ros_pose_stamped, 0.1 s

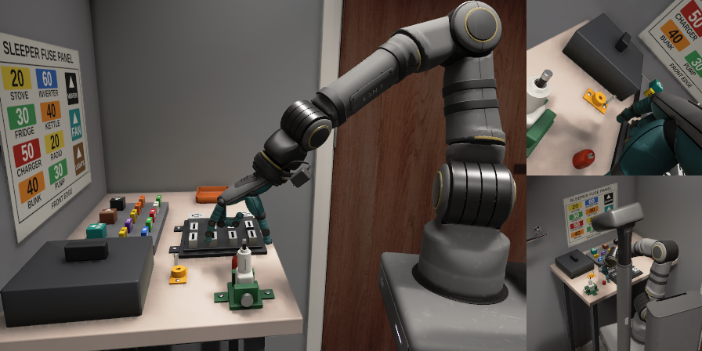R 438 70 936, 0 0 -100, 99 12 0, 61, tips 13 -11 103, 13 89 104, 5 37 63. Base. Camera 314 629 1188, 14 -96 -24, -99 -15 2
pose: {position: {x: 0.4379, y: 0.0703, z: 0.9363}, orientation: {x: 0.664, y: 0.748, z: 0.000, w: 0.002}}
gripper: {position: 0.0609}
thumb: {thumb_x: 0.0128, thumb_y: -0.0107, thumb_z: 0.1030}
index: {index_x: 0.0132, index_y: 0.0888, index_z: 0.1035}
middle: {middle_x: 0.0052, middle_y: 0.0369, middle_z: 0.0627}
base: {forward: 0.0000, left: 0.0000, turn_left: 0.000}

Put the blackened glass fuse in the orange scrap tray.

pose: {position: {x: 0.4372, y: 0.0725, z: 0.9441}, orientation: {x: 0.683, y: 0.730, z: 0.016, w: -0.006}}
gripper: {position: 0.0394}
thumb: {thumb_x: 0.0128, thumb_y: 0.0053, thumb_z: 0.1050}
index: {index_x: 0.0132, index_y: 0.0718, index_z: 0.1055}
middle: {middle_x: 0.0052, middle_y: 0.0369, middle_z: 0.0626}
